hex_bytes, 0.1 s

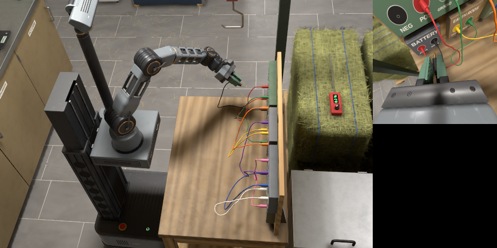R 83 1582 1445, 72 54 -43, -50 -2 -87, 12. Base. Camera 1812, -8 79 60, 99 10 0

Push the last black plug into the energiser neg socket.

8D079A87992681F74EFFF800800800
